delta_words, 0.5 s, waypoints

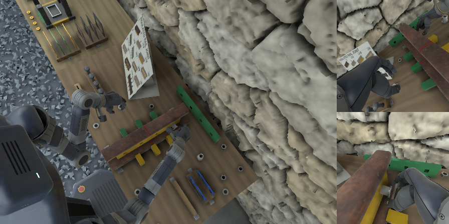R 122 1199 426, -33 79 51, 84 1 54, 25, tips 15 19 124, 15 75 126, 6 44 73, -10 40 64, -22 40 58. L -187 1063 470, 1 100 0, -83 0 -56, 32, tips 15 -23 124, 23 -70 125, 7 -71 125, -10 -40 66, -21 -39 59. Base. Camera 1286, 6 91 40, 100 -7 0

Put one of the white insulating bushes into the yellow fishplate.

R right 5 near 8 tipnear 1 tipright 1 close 2t500502500i500497500m500500501r500500503l501499502 L right 1 open 1t499501500i500500500m501500500l499500500 B500501500
